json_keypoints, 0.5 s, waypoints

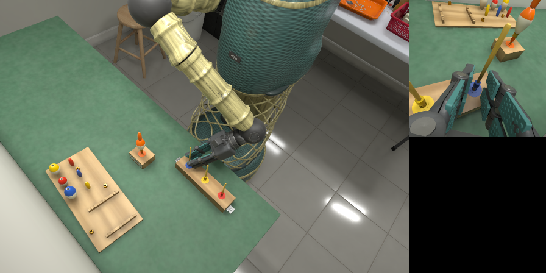R 600 169 874, 66 -45 -60, -57 -82 -1, 22. Base. Camera 1005 439 1735, -48 -30 -82, -67 73 13
{"arm": {"points": [520.5, 222.8, 945.9, 611.9, 186.4, 874.0, 588.0, 151.9, 873.5]}, "base": [0.0, 0.0, 0.000]}

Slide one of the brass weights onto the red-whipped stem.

{"arm": {"points": [526.9, 220.9, 1052.2, 618.1, 185.6, 979.6, 594.6, 150.8, 979.1]}, "base": [0.1, 0.0, 0.000]}
